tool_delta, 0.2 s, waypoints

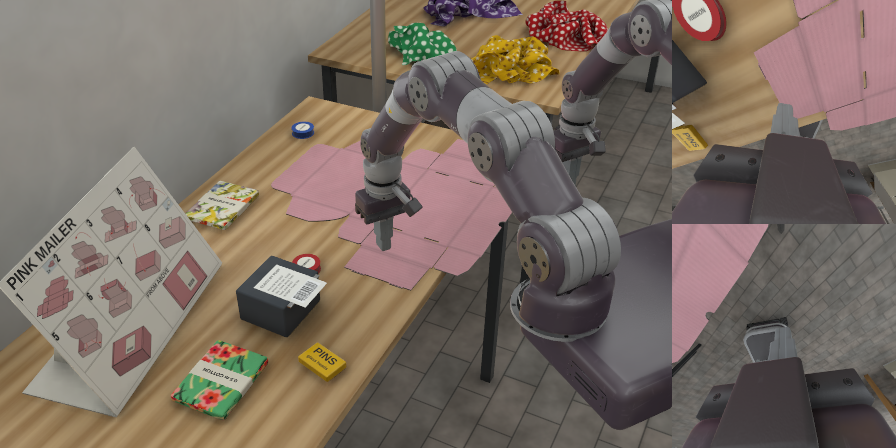R 443 992 1444, -1 100 0, 91 1 42, 0. L 43 991 1260, -1 100 0, 91 1 42, 0. Base. Camera 1076, -3 60 80, 100 5 0

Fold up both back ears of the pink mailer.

R500500500499500500500 L500500500499500500500 B528465536
